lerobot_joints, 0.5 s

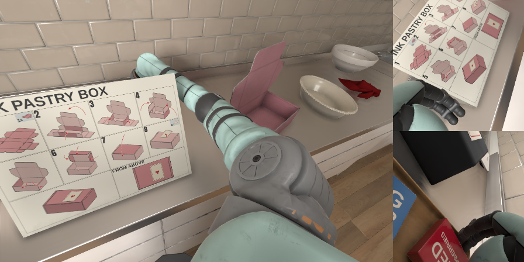R joints 52 51 -18 51 92 -70 -38, 651 -449 25, 20 -23 -95, 74 67 0, 51, tips 13 8 105, 18 71 105, 3 71 105. L joints 61 87 -37 140 117 -69 30, 349 166 183, 0 -1 -100, -50 87 0, 42, tips 12 -12 105, 17 -67 105, 3 -67 105. Torso joints 259. Base. Head -55 42. Camera 97 -69 498, 35 -61 -71, -82 -57 9
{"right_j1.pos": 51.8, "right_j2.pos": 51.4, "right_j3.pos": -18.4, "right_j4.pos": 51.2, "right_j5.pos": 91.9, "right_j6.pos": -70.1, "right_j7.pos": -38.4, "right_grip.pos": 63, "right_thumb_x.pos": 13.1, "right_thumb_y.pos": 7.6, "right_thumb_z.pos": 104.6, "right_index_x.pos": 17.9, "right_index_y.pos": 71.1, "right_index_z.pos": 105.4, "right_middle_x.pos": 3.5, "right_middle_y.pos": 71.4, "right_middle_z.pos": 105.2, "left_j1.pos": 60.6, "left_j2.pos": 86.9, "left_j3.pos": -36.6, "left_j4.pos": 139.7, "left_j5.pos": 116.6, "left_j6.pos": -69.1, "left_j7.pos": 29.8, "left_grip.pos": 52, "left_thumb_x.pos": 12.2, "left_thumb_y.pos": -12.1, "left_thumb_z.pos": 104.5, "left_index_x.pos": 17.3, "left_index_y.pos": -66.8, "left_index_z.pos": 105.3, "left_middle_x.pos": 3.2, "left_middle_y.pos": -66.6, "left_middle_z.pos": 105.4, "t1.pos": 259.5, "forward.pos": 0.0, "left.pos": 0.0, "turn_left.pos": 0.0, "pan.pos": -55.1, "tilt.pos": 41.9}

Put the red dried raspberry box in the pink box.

{"right_j1.pos": 44.5, "right_j2.pos": 64.9, "right_j3.pos": -13.8, "right_j4.pos": 71.8, "right_j5.pos": 100.7, "right_j6.pos": -79.9, "right_j7.pos": -24.0, "right_grip.pos": 45, "right_thumb_x.pos": 12.9, "right_thumb_y.pos": 17.8, "right_thumb_z.pos": 104.5, "right_index_x.pos": 17.7, "right_index_y.pos": 64.1, "right_index_z.pos": 104.6, "right_middle_x.pos": 3.5, "right_middle_y.pos": 67.1, "right_middle_z.pos": 104.8, "left_j1.pos": 60.6, "left_j2.pos": 86.9, "left_j3.pos": -36.6, "left_j4.pos": 139.8, "left_j5.pos": 116.5, "left_j6.pos": -69.1, "left_j7.pos": 29.9, "left_grip.pos": 53, "left_thumb_x.pos": 12.4, "left_thumb_y.pos": -11.9, "left_thumb_z.pos": 104.5, "left_index_x.pos": 17.3, "left_index_y.pos": -67.0, "left_index_z.pos": 105.3, "left_middle_x.pos": 3.2, "left_middle_y.pos": -66.8, "left_middle_z.pos": 105.5, "t1.pos": 259.6, "forward.pos": 0.1, "left.pos": 0.0, "turn_left.pos": 0.0, "pan.pos": -55.1, "tilt.pos": 41.9}
